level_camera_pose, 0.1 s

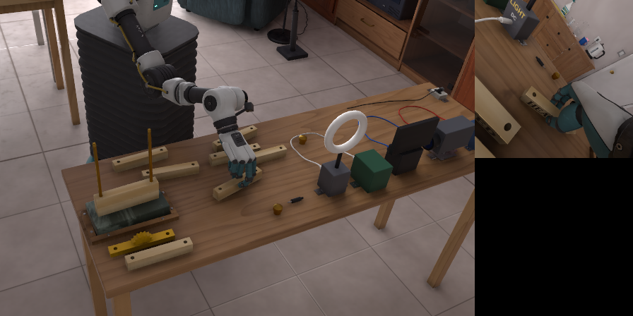R 81 941 1053, -5 98 -20, 66 -12 -74, 19, tips 14 31 125, 22 66 125, 2 66 124, -10 40 66, -22 39 60. Base. Camera 968, 5 63 77, 100 -8 0
R520735513495598480566488426019t500500500i500500500m500500500r500500500l500500500 B500500500

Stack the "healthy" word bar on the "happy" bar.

R520727513497598478566485426004t500515496i500493498m501494498
